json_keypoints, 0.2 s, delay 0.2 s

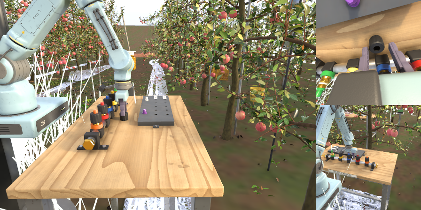R 509 -10 890, 0 0 -100, 0 -100 0, 43. Camera 638 -800 1155, 1 95 -30, 100 -1 0
{"arm": {"points": [508.7, -9.9, 1009.6, 509.2, 21.5, 889.6, 509.3, -41.5, 889.6]}}

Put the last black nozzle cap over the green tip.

{"arm": {"points": [508.0, -12.2, 995.2, 508.8, 19.2, 875.2, 508.8, -43.7, 875.2]}}
